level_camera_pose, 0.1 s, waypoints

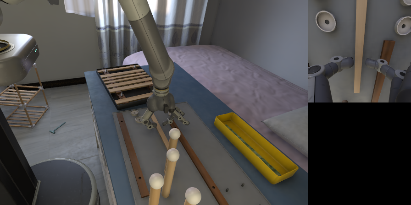R 63 557 617, 5 100 1, 94 -6 33, 25, tips 0 -25 158, 30 125 157, 0 23 160, -30 120 161. Base. Camera 1366, 4 57 82, 100 -7 0
R516639404505600501594494533025t500500500i500500500m500500500r500500500 B500500500

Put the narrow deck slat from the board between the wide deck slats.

R516640404505600502594495533026r500505495
